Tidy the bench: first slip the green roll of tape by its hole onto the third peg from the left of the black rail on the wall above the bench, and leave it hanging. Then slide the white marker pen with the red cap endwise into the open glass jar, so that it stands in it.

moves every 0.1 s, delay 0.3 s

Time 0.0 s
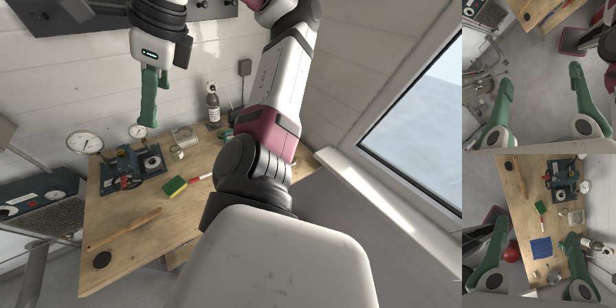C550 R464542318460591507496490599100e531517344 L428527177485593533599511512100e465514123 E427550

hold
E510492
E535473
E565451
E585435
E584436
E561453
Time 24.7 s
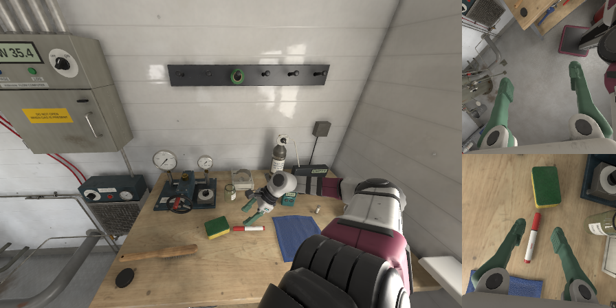C531 R516635352444583498497500600045e589569316 L412533209500593536595511470100e424520145 E452531

R521526500
R512525500
R505522500500500499466
R501515500
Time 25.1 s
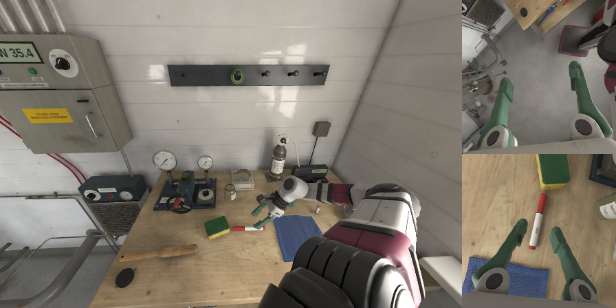C531 R527642352444583498497500600042e592571311 L412533209500593536595511470100e423520145 E452531

R500508500
R500503500
R500501500
hold
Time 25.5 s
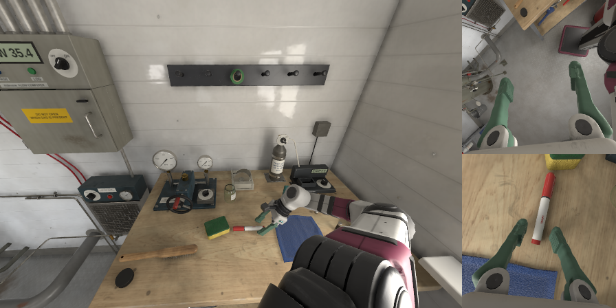C531 R530651352444583498497500600042e592581307 L412533209500593536595511470100e423520145 E452531

R500500500500500500482
hold
hold
hold
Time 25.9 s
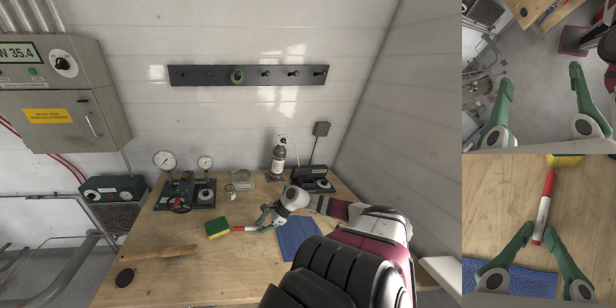C531 R530652352445583498497500600016e591582308 L412533209500593536595511470100e423520145 E452531

R500499500
R500496500
R500492501
R500486503
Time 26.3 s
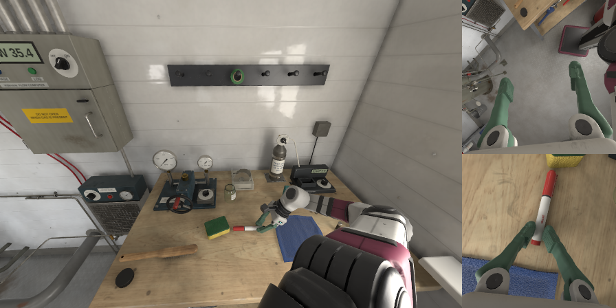C531 R530652352445583498497500600015e591582307 L412533209500593536595511470100e424520145 E452531

R499480504
R498475504
R496474504
R497483503
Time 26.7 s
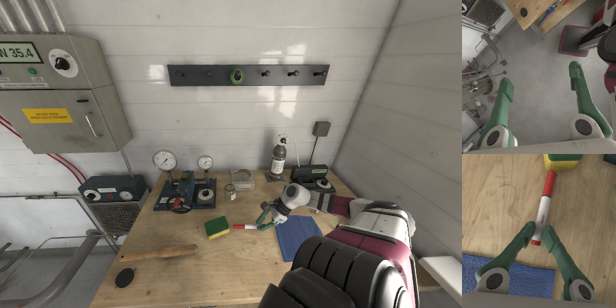C531 R530649352445583498497500600015e592578309 L412533209500593536595511470100e423520145 E452531

R499492502
hold
hold
hold
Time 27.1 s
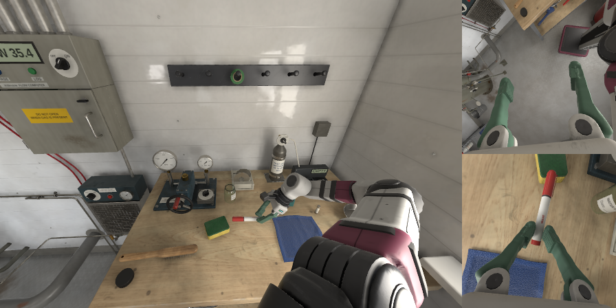C531 R529639354445584498497500600015e592566313 L412533209500593536595511470100e423520145 E452531

R497495504501498500500
R493489510503496499500
R489484517506493497500
R487482523508489496500
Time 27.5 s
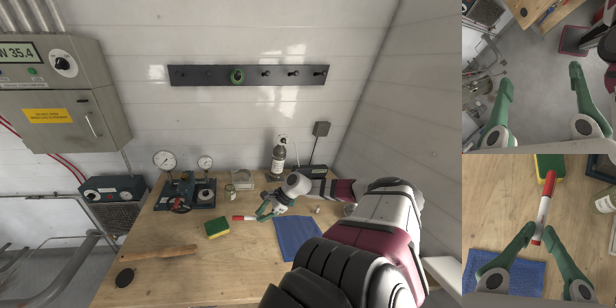C531 R529638354445583498497500600015e592565313 L412533209500593536595511470100e423520145 E452531

R487486525510487495500
R489490525511487494500
R491493522511489494500
R493495519510490494500
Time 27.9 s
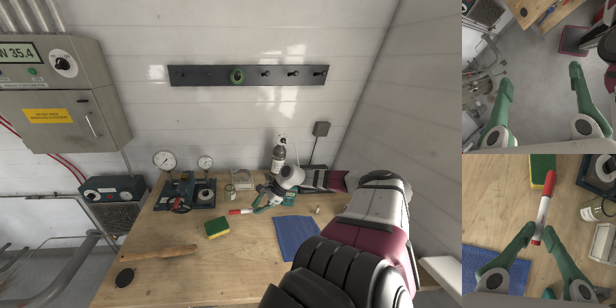C531 R526633360447585499488494599015e588564318 L412533209500593536595511470100e423520145 E452531

R495497512507493496500
R496498506504496498500
R498499503
hold
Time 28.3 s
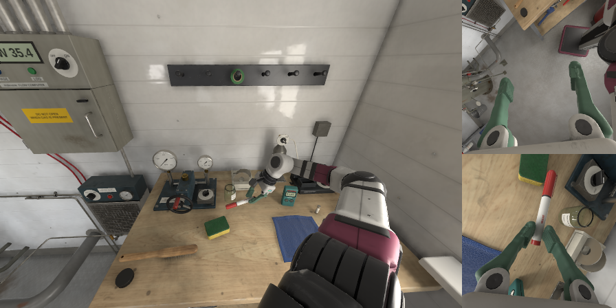C531 R521629371456589504467479592015e582569323 L412533209500593536595511470100e423520145 E452531

hold
hold
R499497501502498498500
R497494504504495497500
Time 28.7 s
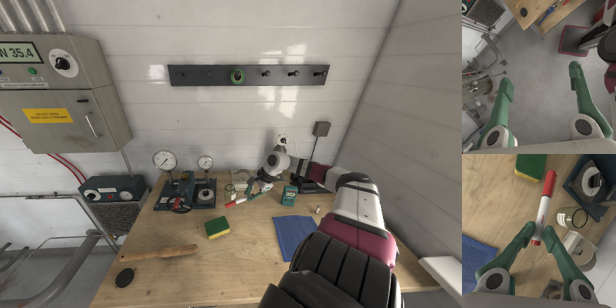C531 R520628373457590506463477590015e581570324 L412533209500593536595511470100e424520145 E452531

R495491507507491495500
R493489509510489494500
R491487510511488493500
R491486510512487493500
R492486510512487493500
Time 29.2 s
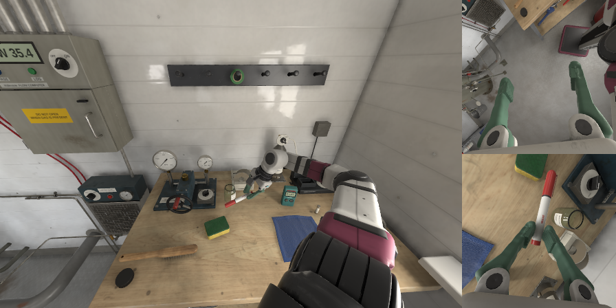C531 R519626375460591508455473585015e579570326 L412533209500593536595511470100e423520145 E452531

R492485510511487493500
R492485510511487493500
R492485509512488492500
R491484509512488492500
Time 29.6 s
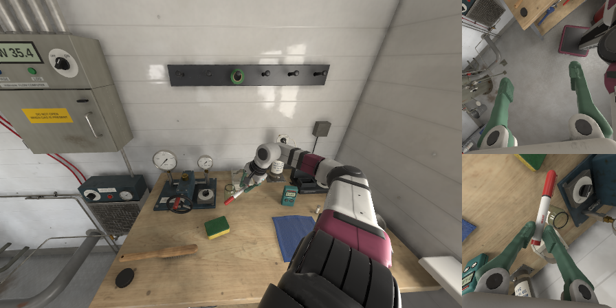C531 R515620379468593518437465569015e576568328 L412533209500593536595511470100e424520145 E452531

R491483509512487493500
R492483508512487493500
R492483508512488492500
R492483508512488492500
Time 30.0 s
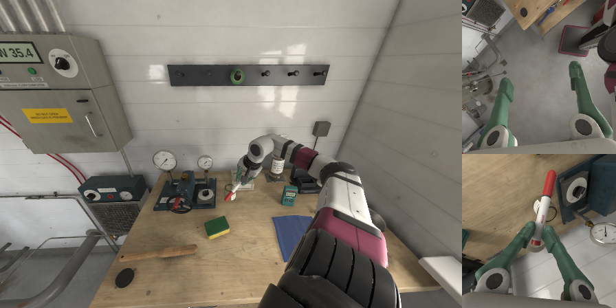C531 R512614383474592528423463552015e572567331 L412533209500593536595511470100e423520145 E452531

R492483508512488493500
R492483509512488493500
R492484509512488492500
R493486508512488492500
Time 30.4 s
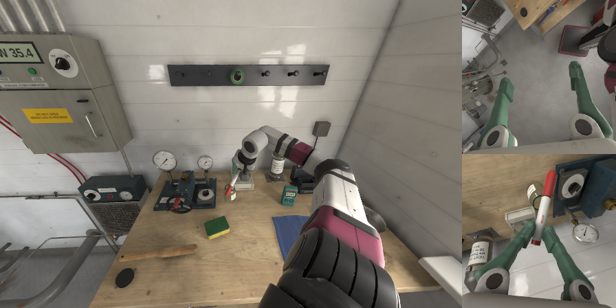C531 R508606387478589541410466526015e570566333 L412533209500593536595511470100e424520145 E452531

R493487509512488492500
R493489510512488492500
R492492510512488492500
R492495510512489492500
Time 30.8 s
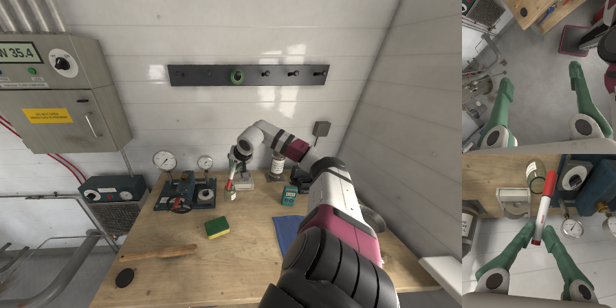C531 R504599391480582553403475502014e567565335 L412533209500593536595511470100e424520145 E452531

R492498510512489492500
R494503509511490493500
R495509507508492495500
R497514503505496497500
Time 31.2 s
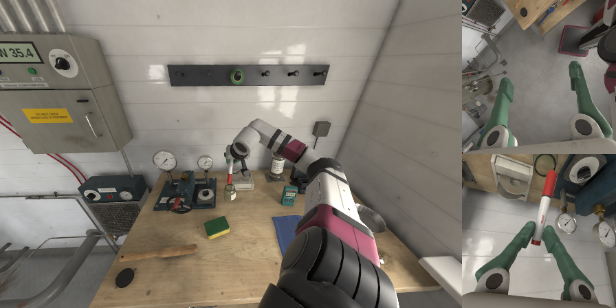C531 R501595395479574563402488481014e565567336 L412533209500593536595511470100e424520145 E452531

R500518500
R501520498500499500500
R501520497
R501522497
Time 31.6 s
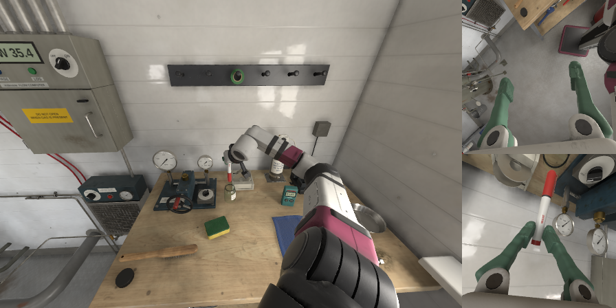C531 R499599398477568570405500469014e565571335 L412533209500593536595511470100e424520145 E452531

R501525497
R500529496
R500531496
R501529497
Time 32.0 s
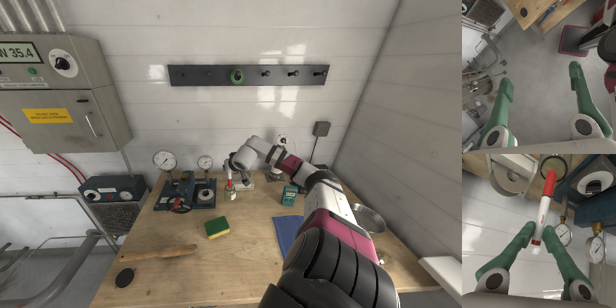C531 R499607398477568570405500469014e566577333 L412533209500593536595511470100e424520145 E452531

R501525497
R501517498
R501509499
R500503499
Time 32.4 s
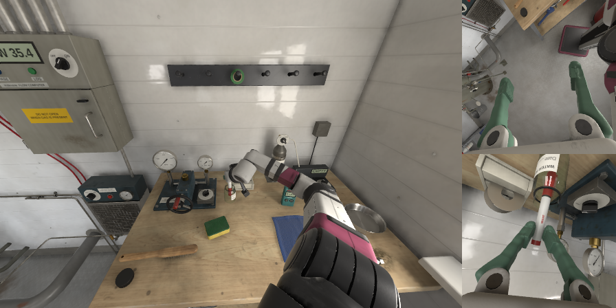C531 R499621396477568570405500469014e566586330 L412533209500593536595511470100e424520145 E452531

hold
hold
hold
R500500500500500500520
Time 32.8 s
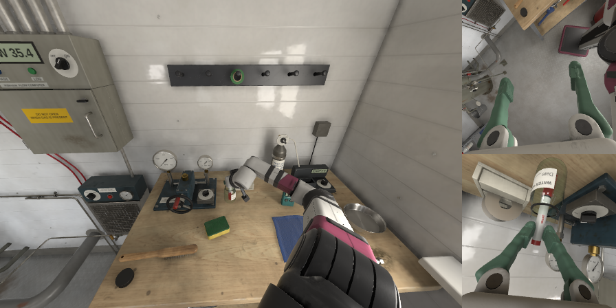C531 R500626396477568570405500469014e565589328 L412533209500593536595511470100e423520145 E452531

hold
hold
hold
hold
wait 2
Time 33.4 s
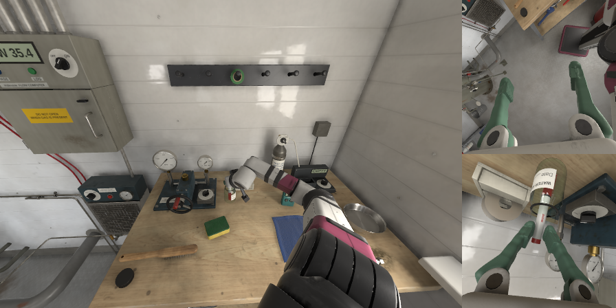C531 R499626395477568570405500469017e565589328 L412533209500593536595511470100e424520145 E452531

hold
R501498499
R501495497
R502489493
R504482489
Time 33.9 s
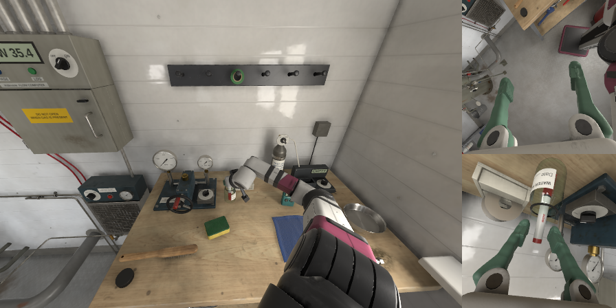C531 R499626395477568570405500469035e565589329 L412533209500593536595511470100e424520145 E452531

R505477486500500500505
R505472484
R506471482500500500512
R506473483
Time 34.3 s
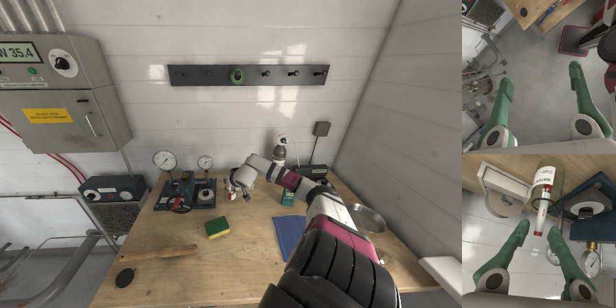C531 R501621392477568570405500469035e568584329 L412533209500593536595511470100e424520145 E452531

R504477486500500500510
R503484491
R502492495
R500497498
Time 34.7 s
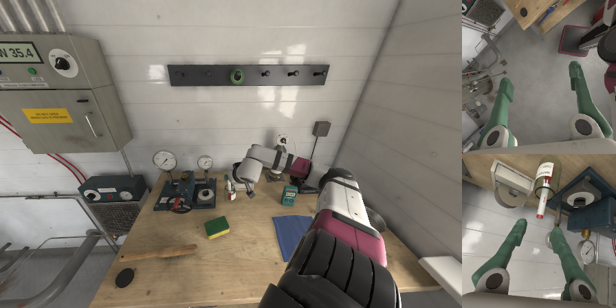C531 R503609385477567570405500468046e573569330 L412533209500593536595511470100e423520145 E452531

hold
R500500501
hold
hold
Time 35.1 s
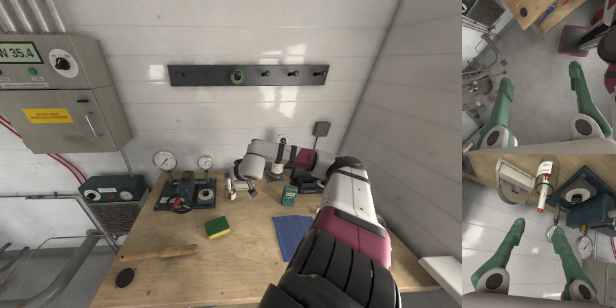C531 R504605382477567570405500469050e575562330 L412533209500593536595511470100e424520145 E452531

hold
hold
hold
hold
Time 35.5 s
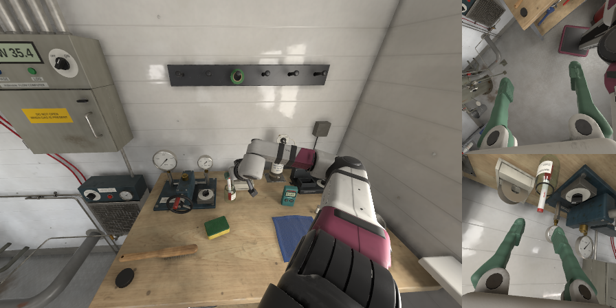C531 R504605382477567570405500469050e575562330 L412533209500593536595511470100e424520145 E452531

hold
hold
hold
hold
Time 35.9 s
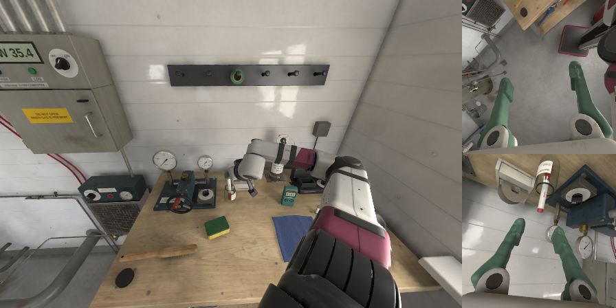C531 R504605382477567570405500469050e575562330 L412533209500593536595511470100e423520145 E452531

hold
hold
hold
hold
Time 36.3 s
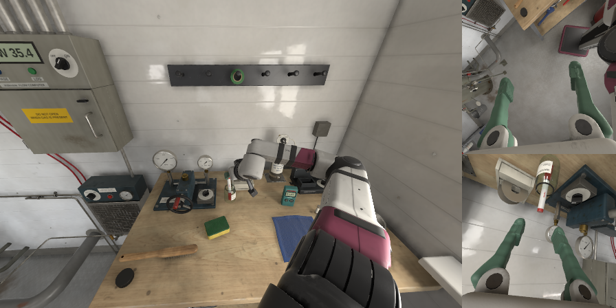C531 R504605382477567570405500469050e575562330 L412533209500593536595511470100e423520145 E452531

done
